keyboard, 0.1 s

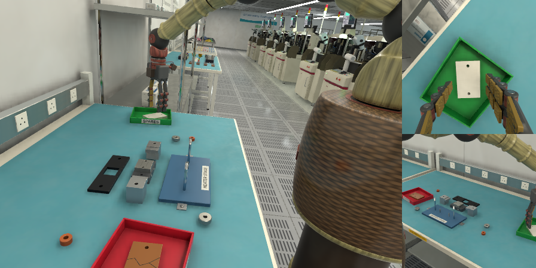R -162 345 1110, 0 100 0, 71 0 -71, 68. Camera 1257, 4 38 92, 99 -11 0

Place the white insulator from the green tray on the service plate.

> a1 f5
